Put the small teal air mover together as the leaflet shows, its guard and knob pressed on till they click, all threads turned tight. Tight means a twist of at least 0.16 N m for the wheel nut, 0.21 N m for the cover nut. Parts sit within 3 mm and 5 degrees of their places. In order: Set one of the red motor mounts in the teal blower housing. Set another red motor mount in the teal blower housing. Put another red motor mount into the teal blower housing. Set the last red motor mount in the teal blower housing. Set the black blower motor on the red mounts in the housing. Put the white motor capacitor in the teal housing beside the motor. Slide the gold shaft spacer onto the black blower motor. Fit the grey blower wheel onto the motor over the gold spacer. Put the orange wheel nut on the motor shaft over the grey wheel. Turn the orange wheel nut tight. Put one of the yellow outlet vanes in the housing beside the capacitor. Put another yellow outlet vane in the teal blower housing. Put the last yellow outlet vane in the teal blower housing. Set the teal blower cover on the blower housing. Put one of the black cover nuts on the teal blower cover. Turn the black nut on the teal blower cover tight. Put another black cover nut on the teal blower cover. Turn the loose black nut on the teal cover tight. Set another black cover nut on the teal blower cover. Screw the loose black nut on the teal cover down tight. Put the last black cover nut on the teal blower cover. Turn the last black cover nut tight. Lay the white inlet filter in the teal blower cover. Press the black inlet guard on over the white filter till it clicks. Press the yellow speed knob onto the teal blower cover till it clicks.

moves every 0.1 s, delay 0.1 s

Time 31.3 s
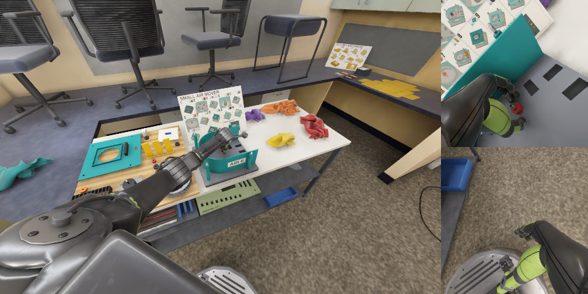C544 R569732229443569544582553521096t515488623i521606624m504606625r487607622l472604602e552623172 L501659409500600500520500402039t515482624i524427625m506430625r490460561l478460555e461600323 E525544

L489467491500501500500i500498500m500499500r500500502
L482464484500503500500t500499500i500501500m500498500r500500501
L475464478500504500500t500501500
L472464476500504500500m500498500e457503495
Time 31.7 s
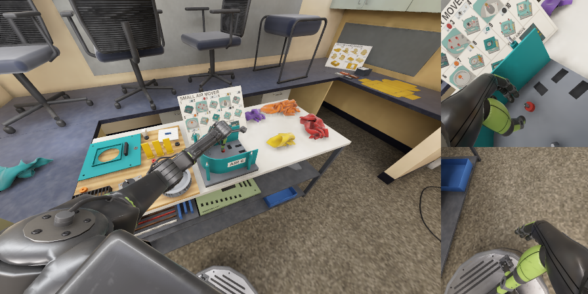C544 R569732229443569544582553521096t515488623i521606624m504606625r487607622l472604602e551623172 L498648406500600500519500402036t515478624i523426625m507429625r490460565l479461559e451602322 E525544

L472464476499504500500e459498496
L472464476499504500500
L472464476499504500500
L472464476499504500500
